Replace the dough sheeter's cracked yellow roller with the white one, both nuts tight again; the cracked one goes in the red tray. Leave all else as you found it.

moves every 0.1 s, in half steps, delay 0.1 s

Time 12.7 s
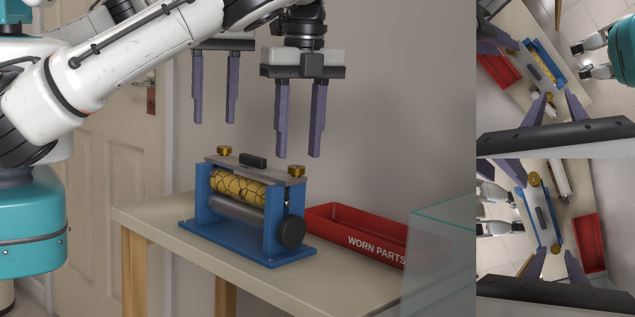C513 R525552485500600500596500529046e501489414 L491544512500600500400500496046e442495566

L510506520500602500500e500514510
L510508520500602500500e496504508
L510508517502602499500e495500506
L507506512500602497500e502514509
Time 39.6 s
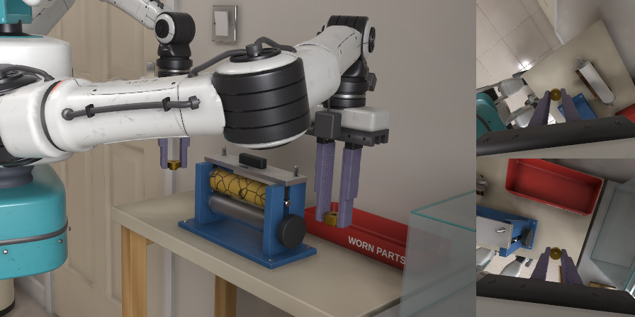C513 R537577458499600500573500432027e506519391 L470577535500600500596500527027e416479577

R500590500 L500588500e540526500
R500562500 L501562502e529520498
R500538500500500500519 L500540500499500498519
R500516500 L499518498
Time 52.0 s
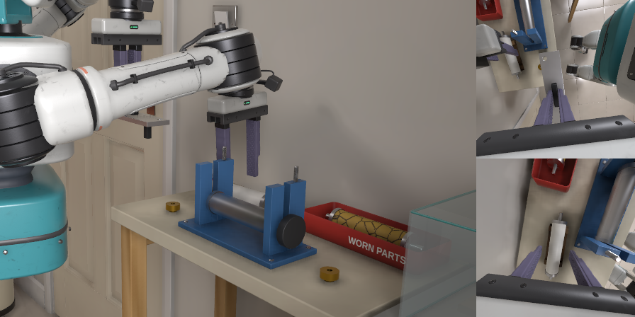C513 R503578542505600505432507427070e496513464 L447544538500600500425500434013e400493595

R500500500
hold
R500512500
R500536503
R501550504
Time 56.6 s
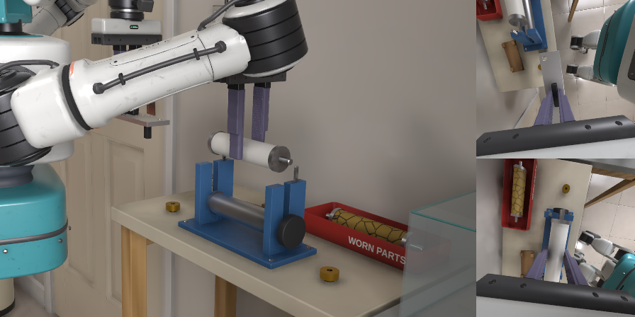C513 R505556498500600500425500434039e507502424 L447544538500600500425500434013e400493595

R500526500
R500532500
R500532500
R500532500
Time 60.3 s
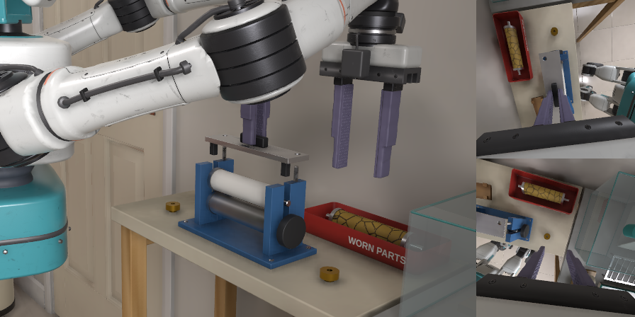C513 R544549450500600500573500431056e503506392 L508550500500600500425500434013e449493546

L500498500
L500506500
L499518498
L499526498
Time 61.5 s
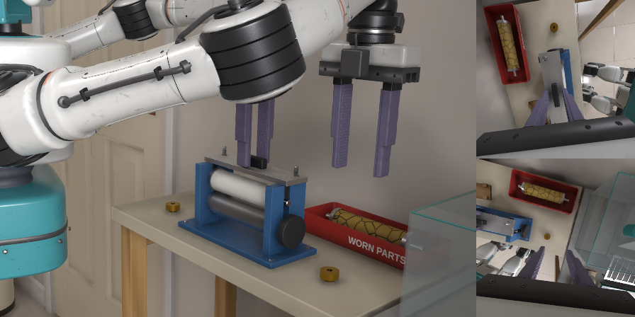C513 R544549450500600500573500431056e503505392 L508559500500600500425500434034e451497548

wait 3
R490524513 L498476501
R479552526 L495452504500496500500e490474493
R471580532 L480450517500476500500e480466510
R470602533 L463462533500450500521e468466537
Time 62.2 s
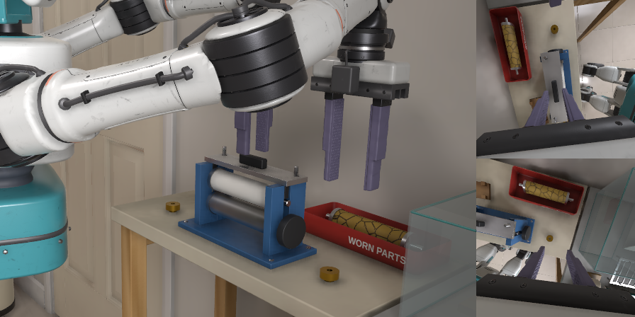C513 R540559455500600500573500431056e504509391 L506552501500600500430500428034e448493549

R480612523 L443478551500426500500e454466562
R492610509 L432492562500410500500e441466575
R498588501 L427500566498404501500e433468574
R498560501 L424502565498404501500e428470567
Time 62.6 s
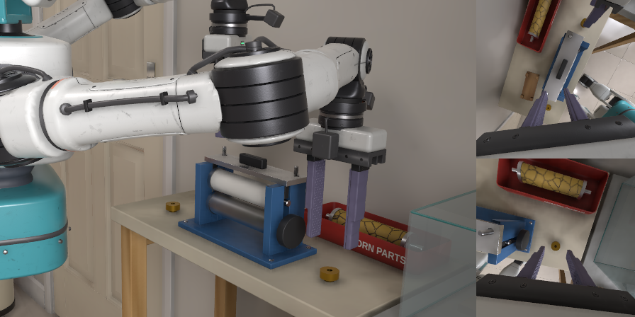C513 R537582458500600500573500431056e505518390 L492549514501600500487500401055e435485564

R500530500 L424502565500404503500e425472560
L429504562500402503500e426476548
L441512552500402503500e434480535
L453522541498404501500e444484525
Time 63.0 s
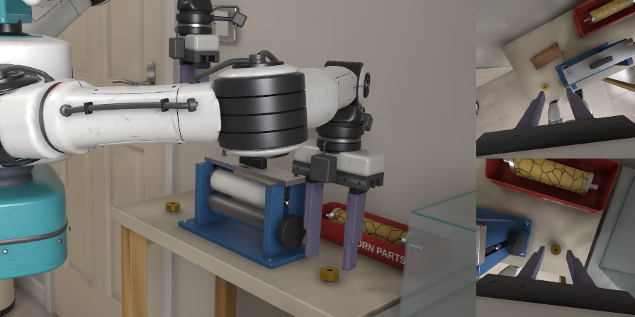C513 R537586458500600500573500431056e505519390 L477550528500600500558500418055e419480576

L461544535500404500500e457490520
L466564531501402502500e470494513
L479582519501402502500e491496502
L490592507500406500500e511498492
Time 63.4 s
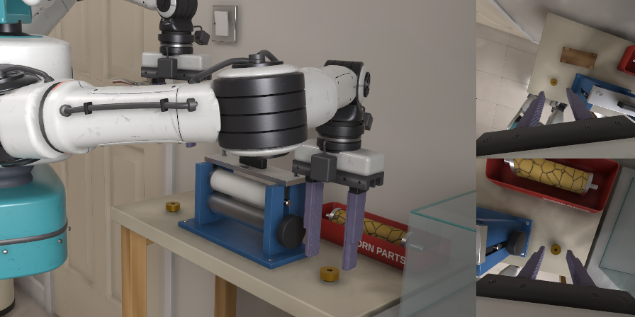C513 R537586458500600500573500431056e505519390 L470564534500600500598500479055e412478579

R500500500 L497592502500418500500e523500487
L498588501500436500500e529506485
L500572500500464500500e528510491
L500550500e522512496
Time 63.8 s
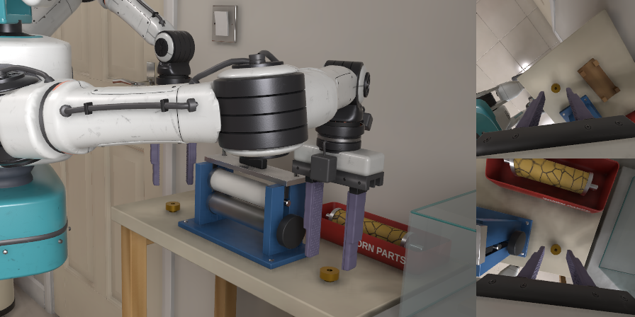C513 R537586458500600500573500431056e505519390 L469583535499600500596501527055e418479576

L502524499
hold
hold
hold
R501514502500498500500 L501514502
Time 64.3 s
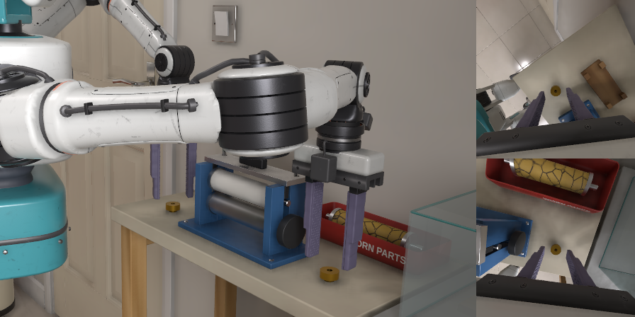C513 R537586458500600500573500431056e505519390 L469586534500600500596500527055e420480576

R501528502 L500528503
R502534499 L500532503
R502528499 L500526500
R500516500 L499516498
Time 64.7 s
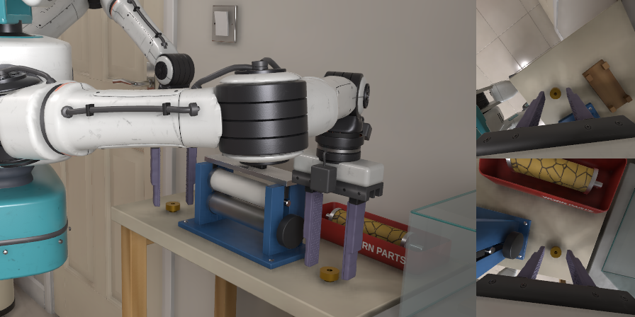C513 R537592458500600500573500432056e506522390 L470592535500600500596500527055e423483576

hold
L500500500
R500498500500500500462 L500498500499500498463
hold
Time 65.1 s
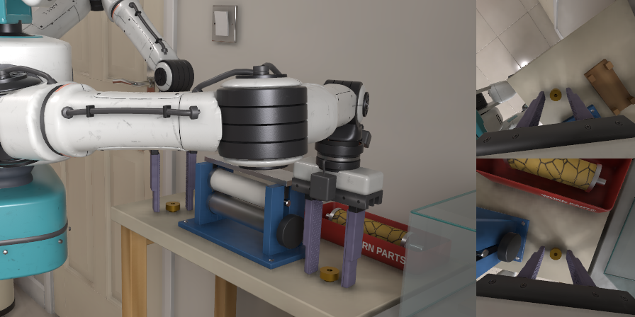C513 R537593458500600500573500432056e506522390 L469593535500600500596500527055e423483576

R500500500
hold
hold
hold
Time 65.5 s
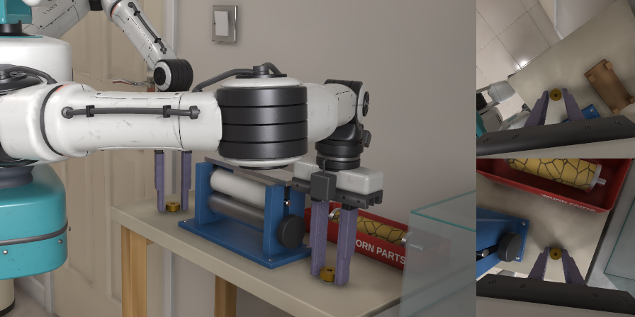C513 R537593458500600500573500432027e506522390 L469593535500600500596500527027e423483576

hold
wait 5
R500474500 L501472502
R502442499 L501440502
R500408500 L500410500e459468499
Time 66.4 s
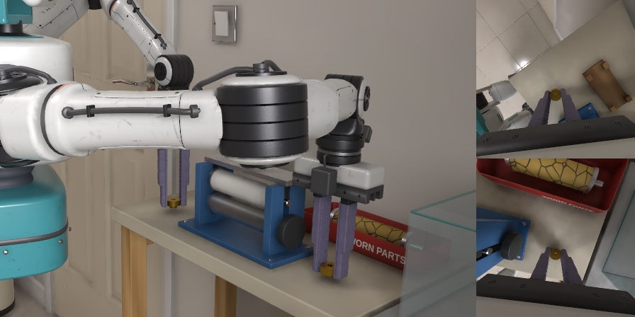C513 R537587458500600500573500432027e506520390 L470586535501600500596500527027e419481577

R501386502 L499388498e454464495
R500376500 L500376500e454466495
R498378504 L503378498e464472489
R488390527 L525390486e495476474
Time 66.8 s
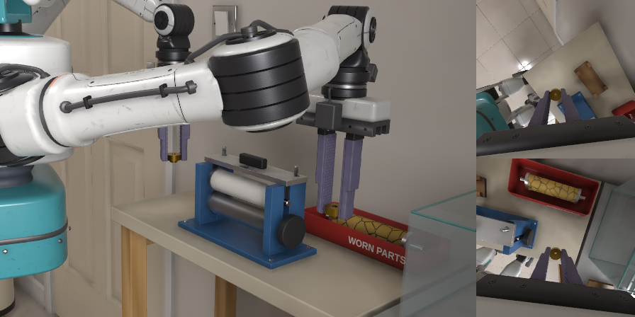C513 R537561458500600500573500432027e505510392 L470560534501600500596499527027e409473576

R475408554 L551410471e529480455
R464446582 L579448455
R457484598e505470576 L594484446
R462502586e504482565 L585502453
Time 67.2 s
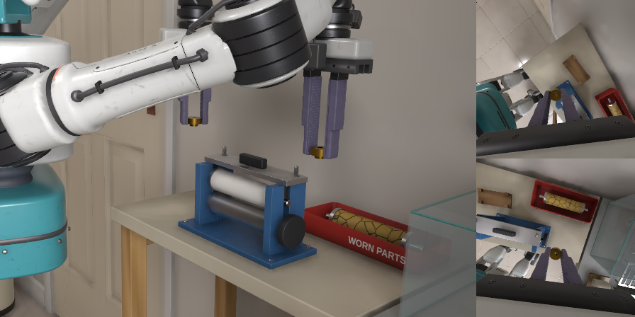C513 R530548475500600499573500432027e506501407 L485547525499600500596501527027e421472564

R470502563e502492546 L562506463
R480510540 L537512477
R490518520 L522520489
R498524507 L510524497
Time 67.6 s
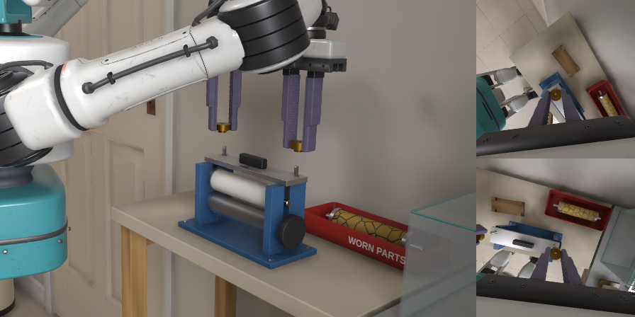C513 R525550485500600500573500432027e507501415 L495550520500600500596500527027e430475557

R500524503 L503524500
R500516500 L500516500
hold
hold
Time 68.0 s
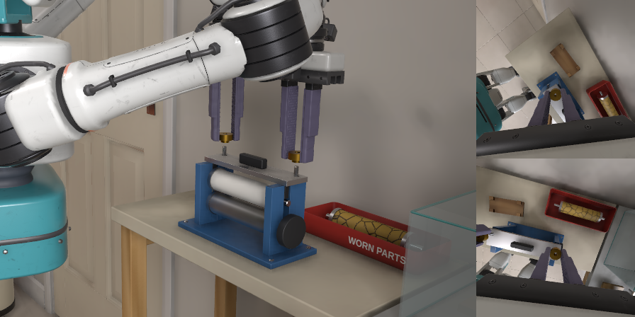C513 R525553485500600500573500432027e507502414 L495553520500600500596500527027e431476558

hold
R500502500 L499504498
R500508500 L499510498501500502500
R500514500 L500514500
R502516499 L500516500
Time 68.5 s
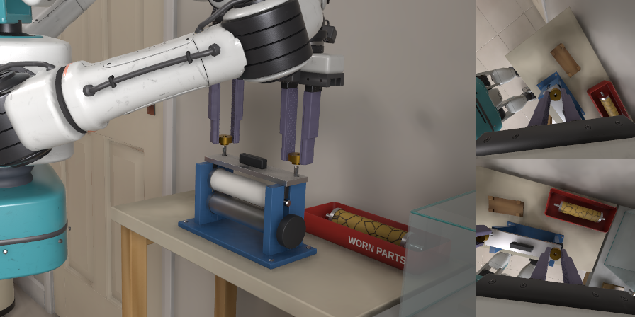C513 R525555485500600500573500432027e507503414 L495555519500600500596500527027e432476558

R500520500 L498520501
R500520500 L498520501
R500514500 L500514500
hold
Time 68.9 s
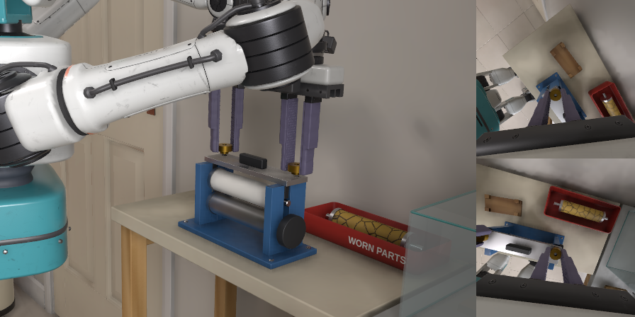C513 R525558485500600500573500432027e508505413 L495558519500600500596500527027e432477558

hold
R500504500500532500500 L500504500500530500500e502504503
R500504500500566500500 L500504500500564500500
R500504500500588500500 L498504501500588500500
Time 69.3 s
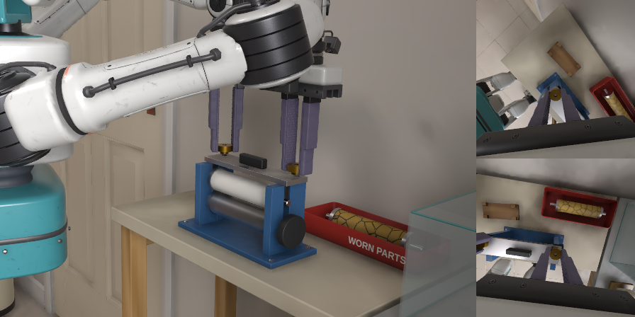C513 R525558485500600500555500416027e508504413 L495558519500600500600500504027e433479560

R500504500500602500500e495486496 L498504501500602500500e509526521
R500504500500608500500 L498504501500610500500
R500504500500610500500 L498504501501610502500e512526519
R500504500500610500500 L498504501501610502500
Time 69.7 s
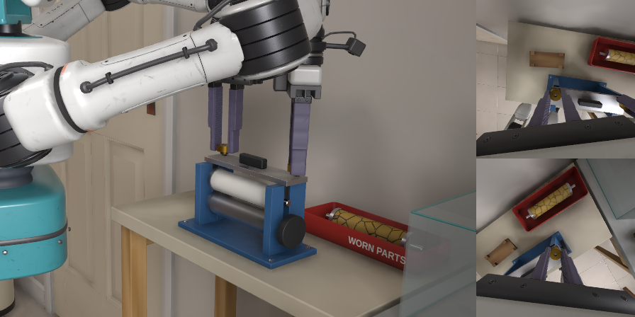C513 R525559485500600500489500401027e507502413 L495558519500600500579500439027e434483563

R500504500500610500500 L498504501500610500500e509524516
R500504500500610500500 L498504501501610502500
R500504500500610500500e493482500 L498504501501610502500
R500504500500610500500 L498504501501610502500
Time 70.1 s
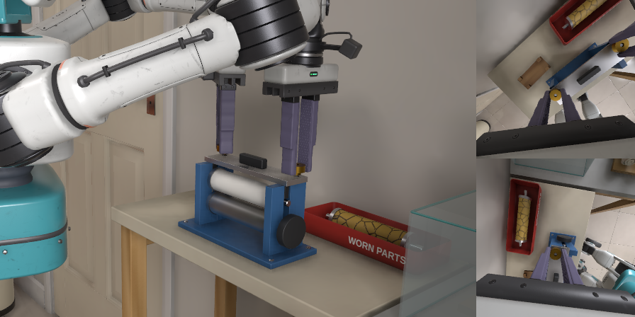C513 R525559485500600500413500450027e505498413 L495558520500600500498500400027e437490568

R501504502500610500500 L498504501501610502500e509524508
R501504502500610500500 L498504501501610502500
R501504502500610500500e491480502 L498504501501610502500e510522507
R501504502500610500500 L498504501501610502500
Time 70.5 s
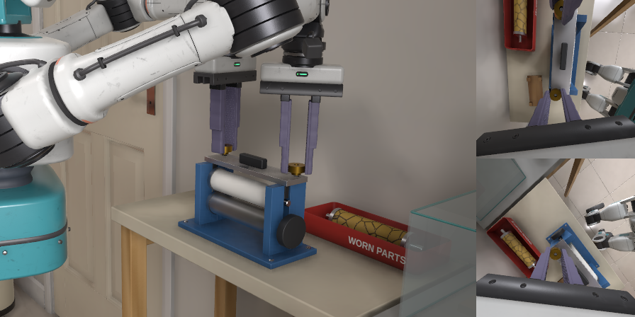C513 R525559485500600500405500530027e504494413 L495558520500600500425500434027e439495570

R501504502500610500500 L500504503501610502500e508520504
R501504502500610500500 L500504503501610502500
R501504502500610500500e488478504 L500504503501610502500
R503504500500610500500 L501504502501610502500
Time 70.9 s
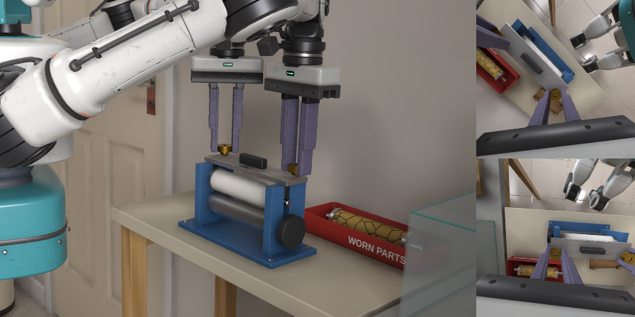C513 R525559485500600500458500591027e501490414 L495559520500600500401500511027e440500571

R503504500500610500500 L501504502501610502500e506514501
R503504500500610500500 L501504502500610500500
R503504500500610500500 L501504502500610500500
R503504500500610500500e483476508 L501504502501610502500e506516501
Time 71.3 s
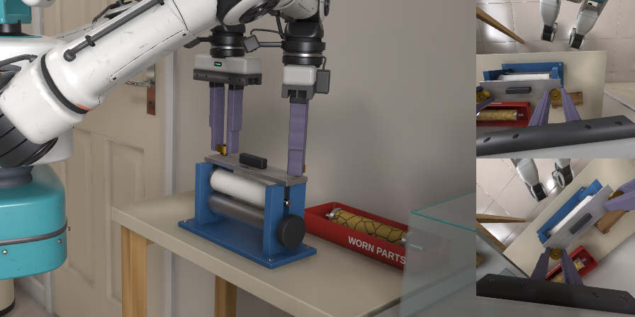C513 R525559485500600500539500592027e499486415 L495559520500600500441500581027e442504571

R503504500500608500500 L500504500500608500500
R502504499500594500500e497494502 L500504500500594500500
R502504499500576500510 L500506500501576502510
R502504499500544500500 L501506502500544500500
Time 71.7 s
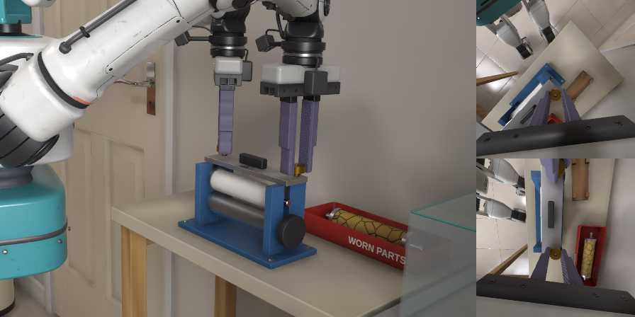C513 R525559485500600500589500545027e497483416 L495559519499600500507500600027e443506571

R502504499500516500500 L501506502500516500500
hold
hold
L500500500
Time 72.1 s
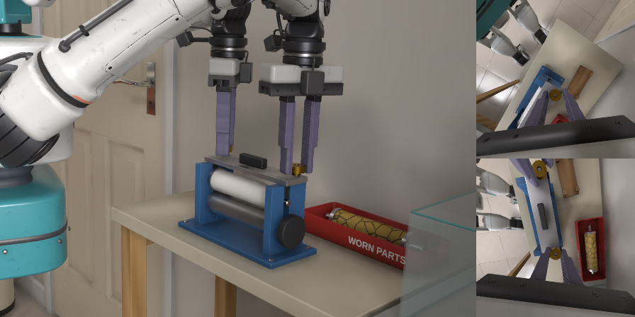C513 R525559485500600500592500538037e497483416 L495559520499600500514500599037e443507571

hold
hold
R500498500500494500500 L500500500500494500500
R500500500500468500500 L500500500500470500500
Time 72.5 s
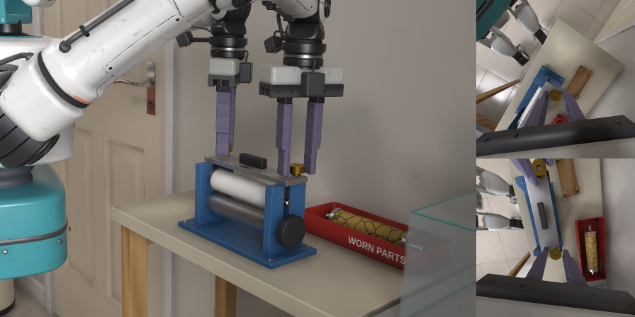C513 R525559485500600500592500540037e497483416 L495559520499600500513500599037e443507572

R500500500500438500500 L500500500500440500500e494484499
R500500500500414500500 L500500500502414499500
R500500500500400500500 L500500500502398499500
R501500502500394500500 L500500500500392500500e494486499
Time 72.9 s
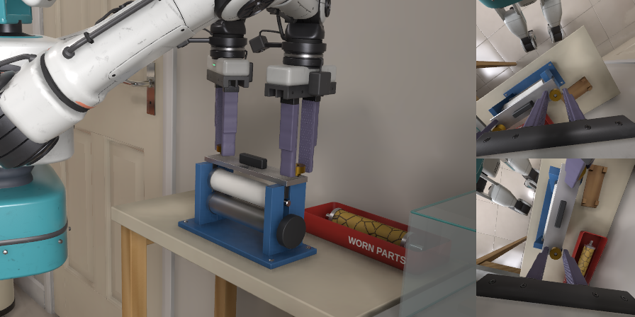C513 R525559485500600500552500585037e500487415 L495559520500600501454500589037e442504571

R501500502500392500500 L500500500500392500500
R500500500500392500500 L500498500500392500500e493482498
R499500498500392500500 L500500500500392500500
R500500500500392500500 L498500501500392500500e493480498
